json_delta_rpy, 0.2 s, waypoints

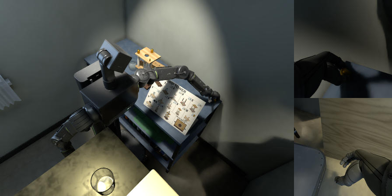R 53 -295 477, -18 36 -91, 91 -28 -29, 34, tips 12 16 105, 20 63 105, 6 62 105, -8 34 55, -18 33 50. L 436 757 803, 14 22 -97, -51 -82 -26, 14, tips 13 -26 104, 21 -51 106, 5 -54 105, -8 -34 53, -18 -33 48. Base. Camera 596 -346 1952, -40 48 -78, 73 68 4

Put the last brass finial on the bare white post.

{"right": {"position": {"x": -0.1, "y": -0.1, "z": 0.0}, "rotation": {"roll": 0.1, "pitch": 0.0, "yaw": 0.0}, "thumb": {"thumb_x": 0.1, "thumb_y": 0.0, "thumb_z": 0.0}, "index": {"index_x": 0.0, "index_y": -0.7, "index_z": -0.1}, "ring": {"ring_x": 0.0, "ring_y": -0.2, "ring_z": 0.3}, "little": {"little_x": 0.2, "little_y": 0.0, "little_z": -0.3}}, "left": {"position": {"x": -0.5, "y": 0.1, "z": 25.7}, "grip": 0.00, "thumb": {"thumb_x": 1.6, "thumb_y": -11.9, "thumb_z": -3.6}, "index": {"index_x": -1.2, "index_y": 6.9, "index_z": -2.0}, "middle": {"middle_x": -0.1, "middle_y": 4.6, "middle_z": -1.6}, "ring": {"ring_x": 0.0, "ring_y": 0.0, "ring_z": -2.0}, "little": {"little_x": 1.0, "little_y": -1.0, "little_z": -2.0}}, "base": {"forward": 0.1, "left": 0.1, "turn_left": 0.0}}
